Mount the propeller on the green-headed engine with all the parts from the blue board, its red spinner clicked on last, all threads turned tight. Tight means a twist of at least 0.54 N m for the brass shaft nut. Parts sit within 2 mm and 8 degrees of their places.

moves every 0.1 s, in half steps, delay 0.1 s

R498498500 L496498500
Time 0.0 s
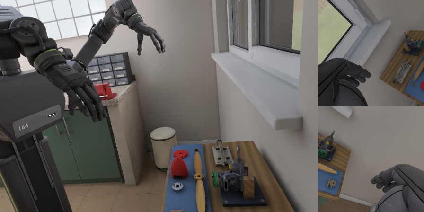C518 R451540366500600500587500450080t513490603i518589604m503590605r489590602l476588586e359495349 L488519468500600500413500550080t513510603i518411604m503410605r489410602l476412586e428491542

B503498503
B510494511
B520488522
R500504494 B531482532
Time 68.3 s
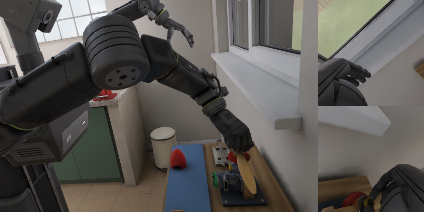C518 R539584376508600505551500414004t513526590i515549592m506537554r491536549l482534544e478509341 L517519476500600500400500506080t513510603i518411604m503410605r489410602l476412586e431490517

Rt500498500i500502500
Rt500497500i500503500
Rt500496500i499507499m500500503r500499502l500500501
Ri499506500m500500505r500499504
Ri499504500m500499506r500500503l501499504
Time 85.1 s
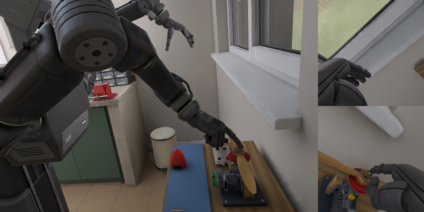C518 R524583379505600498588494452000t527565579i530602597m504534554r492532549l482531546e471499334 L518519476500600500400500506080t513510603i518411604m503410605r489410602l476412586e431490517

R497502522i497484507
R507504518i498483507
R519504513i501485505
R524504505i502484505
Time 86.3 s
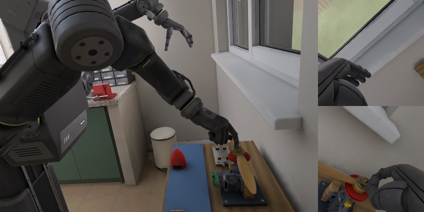C518 R527581378508600497587492452000t527565579i523580605m504534554r492532549l482531546e471499335 L517519476500600500400500506080t513510603i518411604m503410605r489410602l476412586e431490516

R478516507i505502500
R477514513i505500500
R481512511i505501500
R484510507i504499500
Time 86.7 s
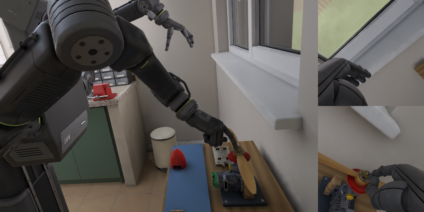C518 R524582379507600497587492452000t527565579i527592602m504534554r492532549l482531546e471498335 L517519476500600500400500506080t513510603i518411604m503410605r489410602l476412586e431490516

hold
Ri502494502
hold
R498504500i501492503
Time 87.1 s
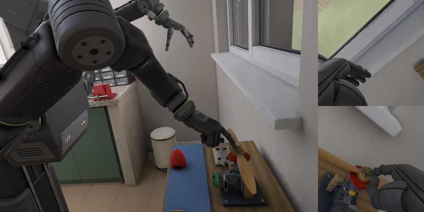C518 R522582380506600497587493452000t527565579i529596600m504534554r492532549l482531546e471498335 L517519476500600500400500506080t513510603i518411604m503410605r489410602l476412586e431490516

Ri500491503
Ri499491503
R498496502i498490504
R496482508
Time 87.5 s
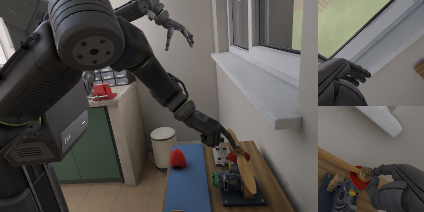C518 R522582380506600498588494452000t527565579i529596600m504534554r492532549l482531546e471498335 L517519476500600500400500506080t513510603i518411604m503410605r489410602l476412586e431490517

R495484510i497490504
R499502512i496498501
R505516510i497504498e511510519
R514516509i498506498
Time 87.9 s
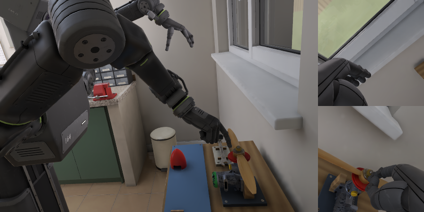C518 R522581382505600498588495452000t527565579i525587604m504534554r492532549l482531546e471498335 L517519476500600500400500506080t513510603i518411604m503410605r489410602l476412586e431490517

R520508505
R524502499i500502499
R523500491
R523500483
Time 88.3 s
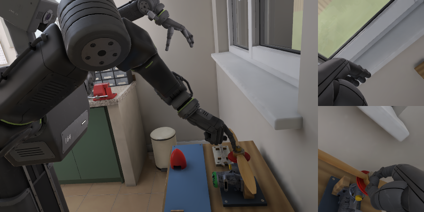C518 R526583383504600498588495453000t527565579i523588603m504534554r492532549l482531546e472499338 L517519476500600500400500506080t513510603i518411604m503410605r489410602l476412586e431490517

R521502477
R515502473
R504502472i499509498
R489500475i499509497
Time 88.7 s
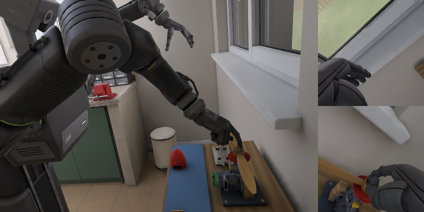C518 R529583380505600498588495453000t527565579i527589602m504534554r492532549l482531546e473501336 L518520477500600500400500506080t513510603i518411604m503410605r489410602l476412586e431490516

R479498485i498505498
R472498494i498501499
R474498505i498498501
R475500511i499496502e499492510
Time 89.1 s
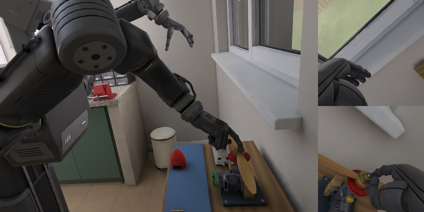C518 R526583378505600498588495452000t527565579i524596600m504534554r492532549l482531546e471500334 L517519476500600500400500506080t513510603i518411604m503410605r489410602l476412586e431490517

R481500517i501498501
R485500519i501497501
R495498520i502498501
R505498518i503496501
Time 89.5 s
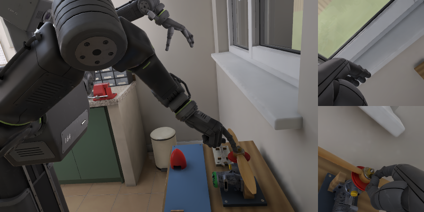C518 R523583380505600498588495452000t527565579i521594601m504534554r492532549l482531546e471499335 L517519476500600500400500506080t513510603i518411604m503410605r489410602l476412586e431490517

R515498513i503497501
R522500503i501500500
R522500493
R523500483
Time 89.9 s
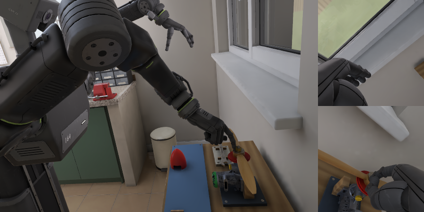C518 R526583383504600498588495452000t527565579i523587604m504534554r492532549l482531546e473499338 L517519477500600500400500506080t513510603i518411604m503410605r489410602l476412586e431490517

R519502477i501505499
R513502473i499508497
R501502474i499508497
R489500475i498505498
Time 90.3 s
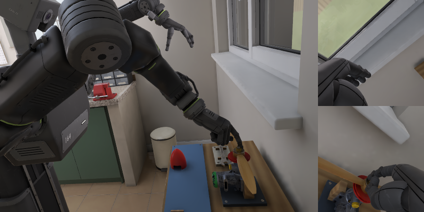C518 R529583380505600498588495453000t527565579i527591602m504534554r492532549l482531546e473501336 L518520477500600500400500506080t513510603i518411604m503410605r489410602l476412586e431490517

R479498485i497503499
R474498495i498500500e494490500
R474498505i499498501
R475498513
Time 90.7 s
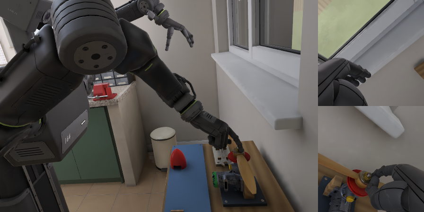C518 R526583378505600498588495452000t527565579i524595601m504534554r492532549l482531546e472500334 L517519476500600500400500506080t513510603i518411604m503410605r489410602l476412586e431490517

R479498517
R487500519i501497501
R497500520i502497501
R505500516
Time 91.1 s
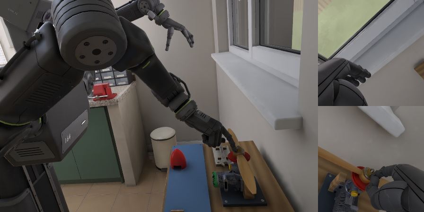C518 R523583381505600498588495452000t527565579i523592602m504534554r492532549l482531546e471498335 L517519476500600500400500506080t513510603i518411604m503410605r489410602l476412586e431490517

R513500511
R520498501i500501500
R523498491
R523500483
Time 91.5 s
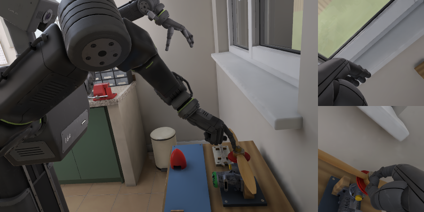C518 R525583383505600498588495452000t527565579i523588604m504534554r492532549l482531546e472499338 L517519476500600500400500506080t513510603i518411604m503410605r489410602l476412586e431490517

R521502479i501504499
R517504475i501509497
R508506472i501513496
R498508472i501517495
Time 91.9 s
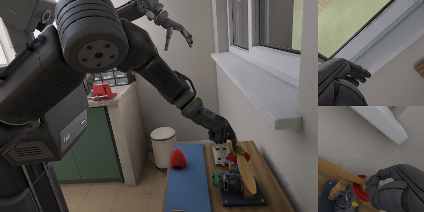C518 R528582381506600498588494453000t527565579i524576606m504534554r492532549l482531546e473500336 L517519477500600500400500506080t513510603i518411604m503410605r489410602l476412586e431490516

R489508475i501519495
R483508481i499521494e494494496
R479506489i497521494e496492504
R478504497i495523493
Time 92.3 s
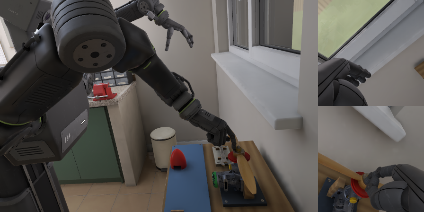C518 R526582380506600498589494454000t527565579i530580605m504534554r492532549l482531546e472500334 L517519477500600500400500506080t513510603i518411604m503410605r489410602l476412586e431490516

R480502501i494521492
R484502501i495520491
R490500499i495516491
Ri498509495
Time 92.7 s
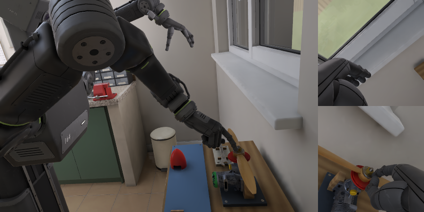C518 R523583379505600498588495453000t527565579i523601598m504534554r492532549l482531546e471499335 L518519476500600500400500506080t513510603i518411604m503410605r489410602l476412586e431490516

Ri501495503
Ri503490505
Ri503490505
Ri501492504
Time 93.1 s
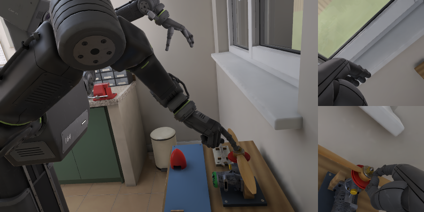C518 R522583380505600498588495453000t527565579i523598599m504534554r492532549l482531546e471498335 L517519476500600500400500506080t513510603i518411604m503410605r489410602l476412586e431490517

R498498498
R498486492
R497476490
R496474502
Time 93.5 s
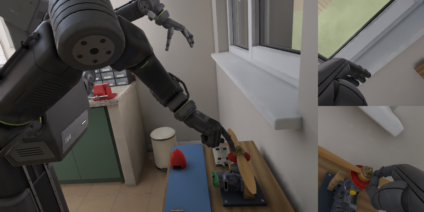C518 R522582379505600498588495452000t527565579i524593602m504534554r492532549l482531546e471498334 L518519476500600500400500506080t513510603i518411604m503410605r489410602l476412586e431490517

R495486520
R499506522
R503524516
R512524507
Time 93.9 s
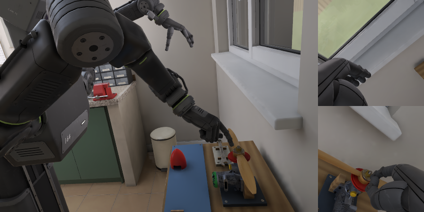C518 R522580382505600498588495452000t527565579i524592602m504534554r492532549l482531546e470497335 L517519476500600500400500506080t513510603i518411604m503410605r489410602l476412586e431490517

R516514505
R520504501e507506512
R522498495
R525500489i502502499
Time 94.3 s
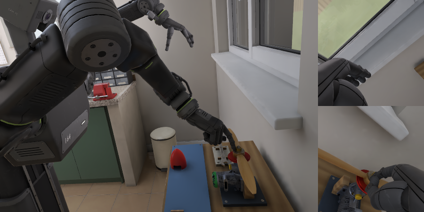C518 R525583383505600498588495452000t527565579i522589604m504534554r492532549l482531546e472500337 L517519476500600500400500506080t513510603i518411604m503410605r489410602l476412586e431490517

R525500481i502502499
R517502475i501506498
R510504470
R496502472i499507498
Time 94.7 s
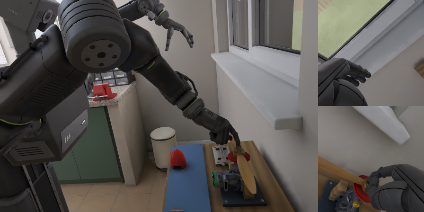C518 R529583381505600498588495453000t527565579i527585604m504534554r492532549l482531546e473500337 L518520477500600500400500506080t513510603i518411604m503410605r489410602l476412586e431490517

R485502475i496509497
R477498487i496507497
R472498498i497504498
R471498510i499500500
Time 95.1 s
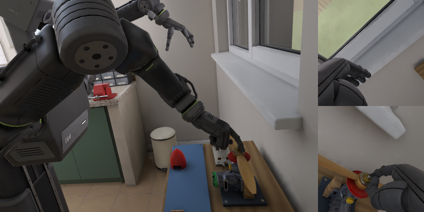C518 R527583377505600498588495453000t527565579i524596600m504534554r492532549l482531546e472500334 L518519476500600500400500506080t513510603i518411604m503410605r489410602l476412586e431490517

R475500515i500496502
R483500517i501498501
R491500520i502496501
R501500518i502496502
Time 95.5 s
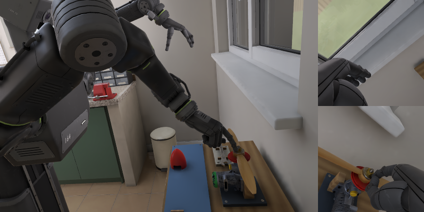C518 R523583380505600498588495452000t527565579i522596600m504534554r492532549l482531546e471499335 L517519476500600500400500506080t513510603i518411604m503410605r489410602l476412586e431490517

R511498519i503495502e505500518
R517498513
R524498505i507494503
R526500497i509494502
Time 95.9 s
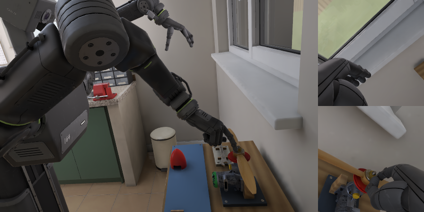C518 R525583381505600498587495451000t527565579i515594601m504534554r492532549l482531546e472499337 L517519476500600500400500506080t513510603i518411604m503410605r489410602l476412586e431490517

R527502491i511496502
R523504487i513498501
R515504485i513501500
R505504486i513506498
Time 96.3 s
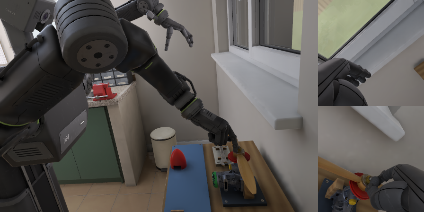C518 R527582379505600497587494451000t527565579i516580606m504534554r492532549l482531546e473500337 L517519476500600500400500506080t513510603i518411604m503410605r489410602l476412586e431490516

R495506488i513508498
R486506495i512510497
R482506501i512511497
R479504511i511511496
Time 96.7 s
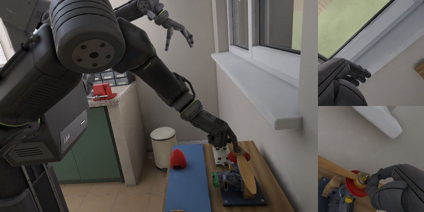C518 R526582378506600497587494451000t527565579i524582605m504534554r492532549l482531546e472500334 L517519476500600500400500506080t513510603i518411604m503410605r489410602l476412586e431490517

R479502517i509510496
R481500515i509509496
R485498511i509509495
Ri508506496
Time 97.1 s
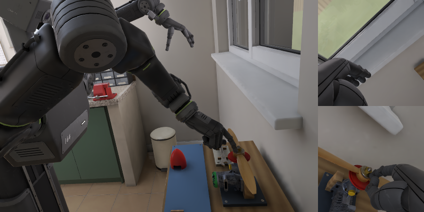C518 R523583378505600498587495451000t527565579i527593602m504534554r492532549l482531546e471499335 L518519476500600500400500506080t513510603i518411604m503410605r489410602l476412586e431490517

Ri507503497
Ri506501498
Ri506502498
Ri505499500
Ri504498501
Ri504497501 L498500502
Ri504496501 L495500510500498500500
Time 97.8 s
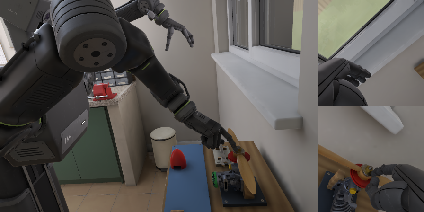C518 R522583379504600498587495451000t527565579i526598599m504534554r492532549l482531546e471499334 L517519476500600500400500506080t513510603i518411604m503410605r489410602l476412586e431490517

Ri504498500 L493500524498494498500
L490500542496488498500e479510513
Ri503497501 L487504561494484496500e469516520
L482508577492480496500e461522524
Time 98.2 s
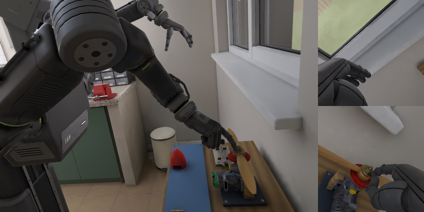C518 R522583379504600498587495451000t527565579i526598599m504534554r492532549l482531546e471499334 L517519480501600498400501502080t513510603i518411604m503410605r489410602l476412586e429491518

Ri503496502 L477516589488478495500e454534532
Ri503495502 L473528595484476495500e450546535
L471540597482476497500e450556539
Ri501495502 L471554591478476499500e454568540
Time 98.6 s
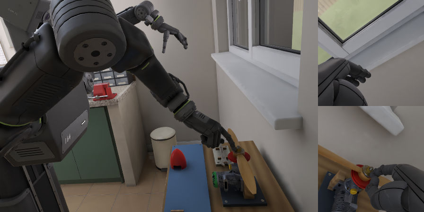C518 R522583380504600498588495452000t527565579i527594601m504534554r492532549l482531546e471499334 L514522493504600492401503490080t513510603i518411604m503410605r489410602l476412586e421497523

Ri497498501 L474568575476478499500e462580540
R498500496i496500501 L481580553474482501500e474588537
L490592528472488502500e490596534
Ri498501500 L502600500472494504500e506602528
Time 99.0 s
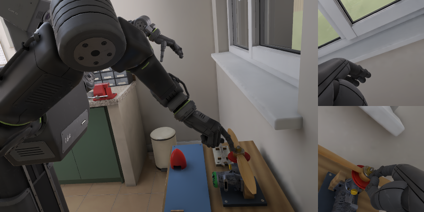C518 R522583380505600498588495452000t527565579i525592602m504534554r492532549l482531546e471499334 L510534507507597477403501476080t513510603i518411604m503410605r489410602l476412586e414510531

L516602469472500504500e525604523
L527598437476506505500e547600517
L535590406480512505500e568586508
L539576380486518505500e584574497
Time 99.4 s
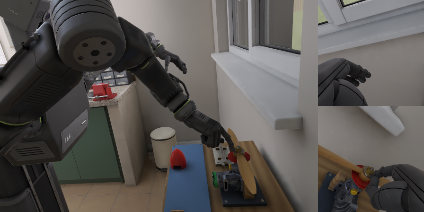C518 R522583380505600498588495453000t527565579i524592602m504534554r492532549l482531546e471499334 L513552502505592461403495477080t513510603i518411604m503410605r489410602l476412586e416527535

Re502502502 L538562362492524504500e595552487
Re502502502 L534546354498528502500e599530479
Re502504502 L528532349506530500500e602504473
Re502504500 L520522355514530499500e602482467
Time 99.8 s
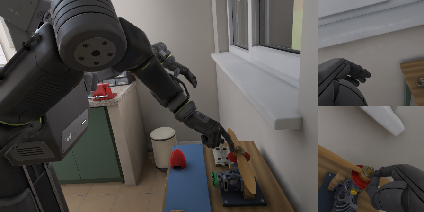C518 R522583380505600498588495452000t527565579i524592602m504534554r492532549l482531546e471499334 L519563479496590456401492491080t513510603i518411604m503410605r489410602l476412586e431538533

Re500496506 L511514372522528495500e590464465
L504510392526524493500e578448462
L501506414528520492500e566440462
L497504436530516492500e552432463
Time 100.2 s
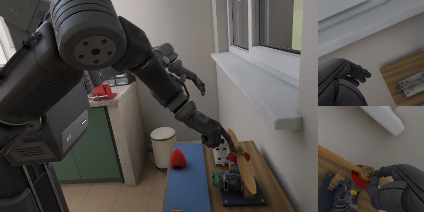C518 R522583380505600498588495452000t527565579i524592602m504534554r492532549l482531546e471498335 L522566458492595469400494506080t513510603i518411604m503410605r489410602l476412586e447533528

L498502456530512492500e540430464
L498500472530510492500e530430466
L499498486528506492500e520438471
L498496496525504491500e511444475
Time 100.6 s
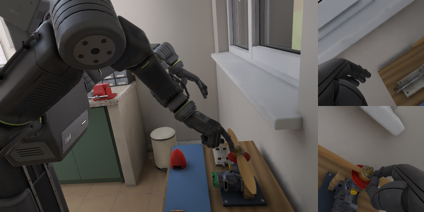C518 R522583380505600498588495452000t527565579i524592602m504534554r492532549l482531546e471498335 L522566451495599487401497513080t513510603i518411604m503410605r489410602l476412586e454521522

L500494502520502493500
L498494504516502495500e505466484
L498496502510500497500
hold
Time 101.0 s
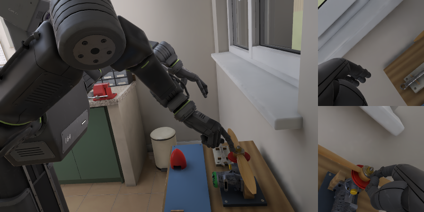C518 R522583380505600498588495452000t527565579i524592602m504534554r492532549l482531546e471498335 L522566452499600499401499514080t513510603i518411604m503410605r489410602l476412586e456514518

L498498500502500498500
hold
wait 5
L496496496
hold
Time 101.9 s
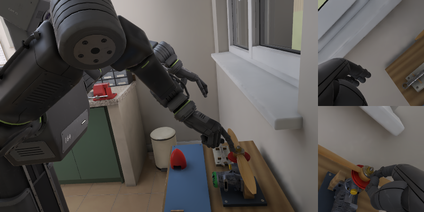C518 R522583380505600498588495452000t527565579i524592602m504534554r492532549l482531546e471498335 L522566452500600500401500514080t513510603i518411604m503410605r489410602l476412586e456512518

hold
L496498498
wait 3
Lm500503500
Li498500500m500520498r500513501l500504502
Li496500500m501543483r500537494l502524506
